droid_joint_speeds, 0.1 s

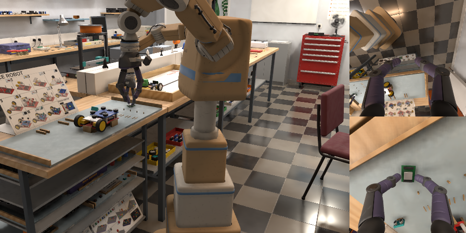R joints 84 61 -115 73 -61 6 -16, 364 -520 39, -1 0 -100, -51 86 1, 30, tips 0 -23 146, 0 23 146. L joints 141 46 -123 127 -74 30 37, 308 307 301, 0 0 -100, 63 78 0, 31, tips 0 24 146, 0 -23 147. Torso joints 606. Base. Camera 240 1385 588, -7 -95 -32, -100 7 2

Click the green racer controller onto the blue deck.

[-0.03, -0.02, 0.00, -0.03, 0.02, 0.01, -0.01, 0.76, 0.000, 0.000, 0.000, 0.000, 0.000, 0.000, 0.00, 0.00, 0.00, 0.00, 0.00, 0.00, 0.00, 0.75, 0.000, 0.000, 0.000, 0.000, 0.000, 0.000, 0.000, 0.000, 0.000, 0.00]
